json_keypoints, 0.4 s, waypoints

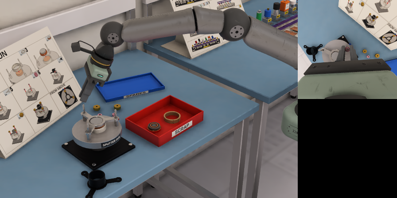R 692 -459 1025, 41 -23 -88, -49 -87 0, 14. Base. Camera 1445 669 1810, -58 -63 -51, -73 68 -2
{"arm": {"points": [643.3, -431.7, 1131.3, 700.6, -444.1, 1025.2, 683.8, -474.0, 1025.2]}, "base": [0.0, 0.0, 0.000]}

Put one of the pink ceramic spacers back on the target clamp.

{"arm": {"points": [644.7, -430.5, 1124.8, 699.2, -449.5, 1019.2, 689.4, -467.0, 1019.2]}, "base": [-0.2, 0.0, 0.000]}
